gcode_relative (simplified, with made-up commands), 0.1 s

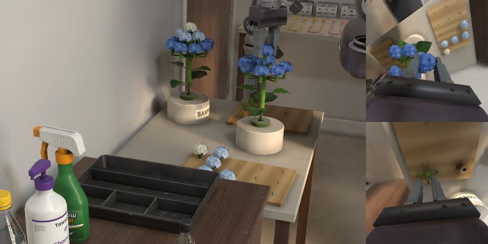R 441 -283 806, -1 0 -100, 0 100 0, 26. L 344 84 1034, 1 1 -100, 63 78 1, 39. Base. Camera 88 1640 1446, 28 -89 -37, -95 -30 2

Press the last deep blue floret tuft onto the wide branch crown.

T2 G91 G1 X-6.2 Y-25.8 Z-1.9 A0.0 B0.0 C0.0 S29.1
